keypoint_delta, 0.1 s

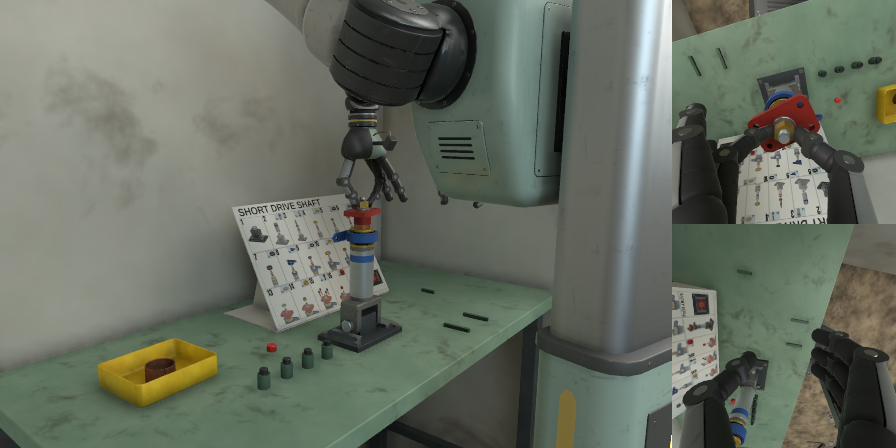R 302 144 1264, 0 100 0, 90 0 -43, 63, tips 0 -41 144, 23 40 146, 0 40 146, -23 39 147. L 56 127 1095, 1 100 -2, -85 0 -53, 17, tips 0 19 144, 23 -89 139, 0 -16 146, -23 -86 141. Base. Camera 423, 0 16 99, 100 0 0

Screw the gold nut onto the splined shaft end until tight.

R500500500497500502505500498t500500500i500500500m500500500r500500500 L501500499508500519490499483t500491497i500505503m500513495r500506503 B500500500
